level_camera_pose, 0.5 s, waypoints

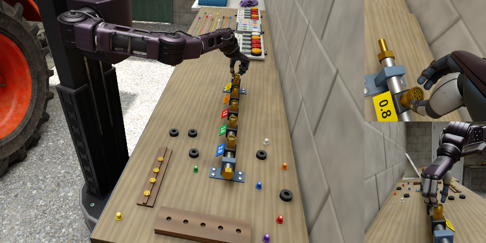R 238 533 1064, 0 100 0, 89 0 46, 24, tips 13 21 105, 20 57 105, 6 58 105, -8 34 55, -18 33 50. Base. Camera 1495, 0 60 80, 100 0 0
R559633516500600500589500546024t500500500i500500500m500500500r500500500l500500500 B500500500

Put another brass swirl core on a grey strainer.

R550628504500600500593500537029t500497500i500503500m500503500r500500499 B500500499
